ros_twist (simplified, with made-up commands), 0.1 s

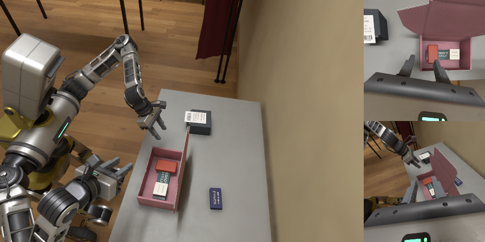R 418 -152 395, 29 81 -51, 96 -28 9, 37. L 463 118 210, 47 -10 -88, -21 -98 0, 48. Base. Camera 620 -439 977, -8 64 -77, 99 16 3

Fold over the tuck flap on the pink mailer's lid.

right_twist: {linear: {x: 0.207, y: 0.004, z: -0.096}, angular: {x: 0.04, y: 0.12, z: 0.31}}
right_gripper: {position: 0.030}
left_twist: {linear: {x: 0.079, y: 0.043, z: 0.044}, angular: {x: 0.00, y: 0.01, z: -0.74}}
left_gripper: {position: 0.044}
cmd_vel: {linear: {x: 0.000, y: 0.000}, angular: {z: 0.00}}
